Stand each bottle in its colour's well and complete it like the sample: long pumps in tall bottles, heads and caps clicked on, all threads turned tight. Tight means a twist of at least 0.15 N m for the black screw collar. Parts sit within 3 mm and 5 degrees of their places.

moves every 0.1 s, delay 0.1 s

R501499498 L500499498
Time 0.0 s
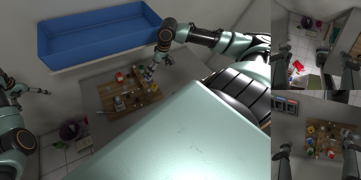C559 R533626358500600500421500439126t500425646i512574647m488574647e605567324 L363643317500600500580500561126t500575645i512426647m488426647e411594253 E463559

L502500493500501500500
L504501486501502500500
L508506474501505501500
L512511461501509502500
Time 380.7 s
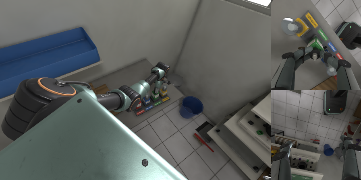C555 R630628230500600500423500564126t500425646i512574647m488574647e613570152 L541684376500600500467500406019t500518644i512484645m488479646e491611315 E540555

L498500500500558500500
L498499501500558500500
L498499501500558500500
L498499501500557499500
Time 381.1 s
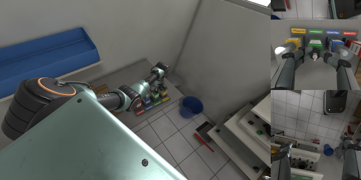C555 R630628230500600500423500564126t500425646i512574647m488574647e613570152 L541684376500600500408500461019t500518644i512484645m488479646e491611315 E540555

L498499500500558499500
L498499500500558500500
L499499500501555500500
L499499500500541500500
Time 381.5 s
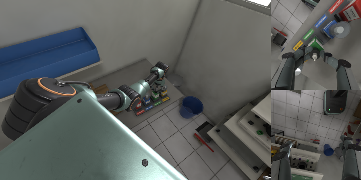C555 R630628230500600500423500564126t500425646i512574647m488574647e613570152 L541684376500600499409500541019t500518644i512484645m488479646e491611315 E540555

L499499500500526500500t500482493i500511497m500517494
L499499500500517500500t500487495i500508498m500514495
L499499500500515500500t500485494i500509497m500515495
L499499500500515500500t500483493i500511496m500517494
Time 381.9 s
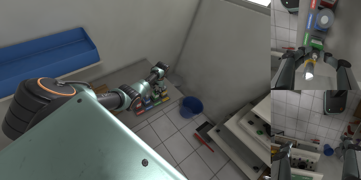C555 R630628230500600500423500564126t500425646i512574647m488574647e613570152 L541684377500600500436500577020t500518645i512483646m488479646e491611316 E540555

L499499500500516500500t500481491i500513495m500518493
L499499500500516499500t500480491i500514495m500519493
L499499499500515499500
L498499499500512500500
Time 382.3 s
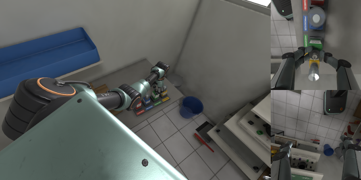C555 R630628230500600500423500564126t500425646i512574647m488574647e613570152 L541684377500600499454501589020t500518645i512483646m488480646e491610316 E540555

L499499499500508500500
L499499500500506500500
L499499500501505500500
L499499500501505500500
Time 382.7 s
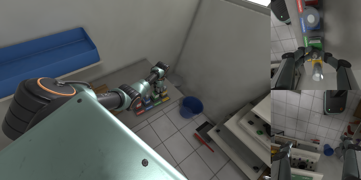C555 R630628230500600500423500564126t500425646i512574647m488574647e613570152 L541684377500600499466501594019t500518645i512482646m488481646e491610316 E540555

L498499500500506500500i500516494m500516494
L498499500500506500500
L498499500500506500500
L499499500500506500500
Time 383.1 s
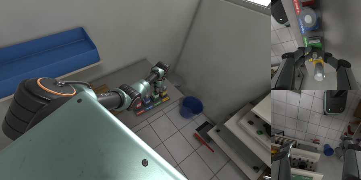C555 R630628230500600500423500564126t500425646i512574647m488574647e613570152 L541684377500600500472500596019t500518645i512482646m488482646e491610316 E540555

L498499500500506500500
L498499499500506499500
L498500499500506499500
L498500500500506500500
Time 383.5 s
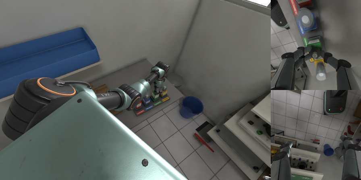C555 R630628230500600500423500564126t500425646i512574647m488574647e613570152 L541684377500600500480500598019t500518645i512481646m488482646e491610316 E540555

L498499499500500500500
hold
hold
hold
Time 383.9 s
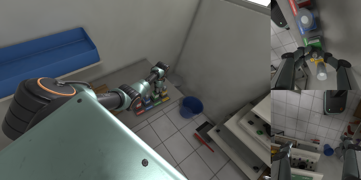C555 R630628230500600500423500564126t500425646i512574647m488574647e613570152 L541684377500600500481501598019t500518645i512481646m488482646e491610316 E540555

hold
Lm500514494
Lt500490497i500508498m500507498
L499499500500502500500t500501500i500500501m500500501
Lt500502500i500498500m500498500
L498497500500500500500t500502500i500497500m500497500
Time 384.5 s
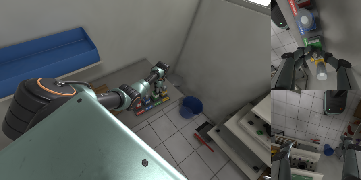C555 R630628230500600500423500564126t500425646i512574647m488574647e613570152 L541684377500600499482501598022t500520645i512480647m488481646e491610316 E540555

L498486500t500503499i500496499m500496499
L498475500
L494474499500500499500t500503500m500498500
L486481497499500498500i500498500
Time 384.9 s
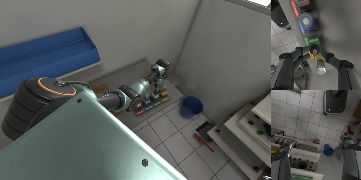C555 R630628230500600500423500564126t500425646i512574647m488574647e613570152 L541679377500600500481500598028t500523644i512477646m488477646e491611315 E540555

L469489498498499497500t500502501m500499501
L453493499498498497500m500499501
L440497501498498499500
L437500501t500501500m500499500
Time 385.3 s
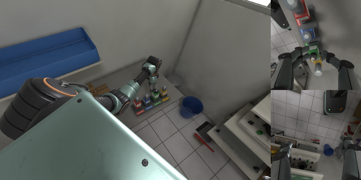C555 R630628230500600500423500564126t500425646i512574647m488574647e613570152 L527673376504600498479503598033t500525645i512475646m488476647e479617313 E540555

L436503499500499501500
L436506494501499502500
L440509486501499502500
L443513478502498502500
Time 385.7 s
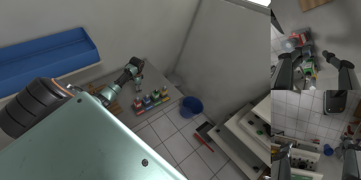C555 R630627230500600500423500564126t500425646i512574647m488574647e613570152 L504674375503600498478502598034t500526645i512475646m488475647e456622311 E540555

L449517468502498503500
L455520460503498503500
L461522454503497502500
L465523451503497501500
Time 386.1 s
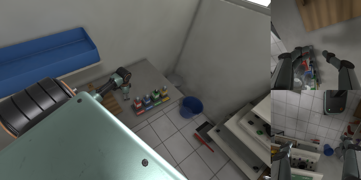C555 R630627230500600500423500564126t500425646i512574647m488574647e614570152 L483681363499600502476498597034t500526645i512475646m488475646e432622301 E540555

L469523450503496501500
L470523448503496500500
L469523447503495499500
L468522449504494499500
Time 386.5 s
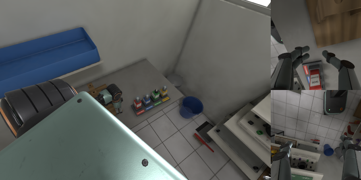C555 R631627230500600500423500564126t500425646i512574647m488574647e613570152 L468692340498600507470492595034t500526645i512475646m488475646e414617285 E540555

L465522451504493498500
L463521456503492497500
L456521468502492497500
L450521485502491497500
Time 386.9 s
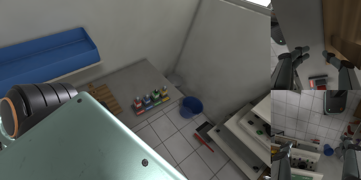C555 R631627230500600500423500564126t500425646i512574647m488574647e613571153 L454701321499599512459489591034t500526645i512475646m488475646e402608269 E540555

L449517509502492496500
L451512529501494497500
L458505544500497497500
L463500552500498498500
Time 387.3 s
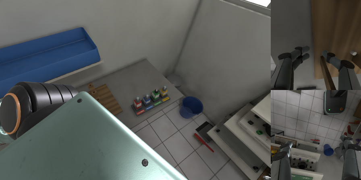C555 R631627230500600500423500564126t500425646i512574647m488574647e614571153 L433708326502599514450489586034t500526645i512475646m488475646e392596276 E540555

L469496553500499497500
L473493553500500496500
L480492546499501495500
L486494537499502495500
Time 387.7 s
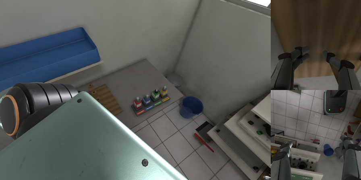C555 R631627230500600500423500564126t500425646i512574647m488574647e614571152 L421706348507599514449492586034t500526645i512475646m488475646e390589293 E540555

L493498525500502496500
L498502513500501497500
L500502504
hold
